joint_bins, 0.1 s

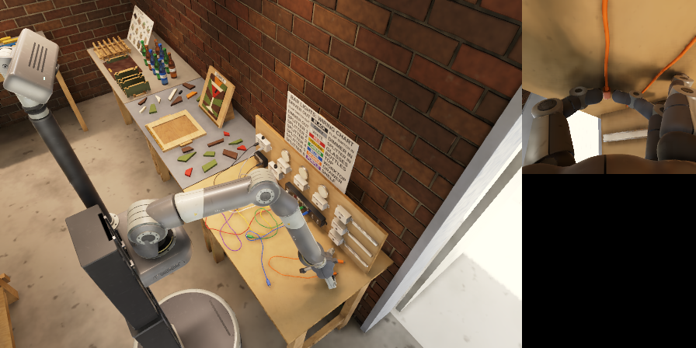R joints 19 75 -16 85 -60 -21 -6, 672 -323 854, 44 -13 -89, 47 88 10, 14, tips 0 -22 158, 30 110 169, 0 15 159, -30 104 172. Torso joints 987. Base. Camera 19 -713 2280, 38 56 -74, 83 -56 0

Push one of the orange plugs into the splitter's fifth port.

128 128 128 128 128 128 128 6 128 128 128 128 128 128 128 128 128 128 128 128 128 128 128 128
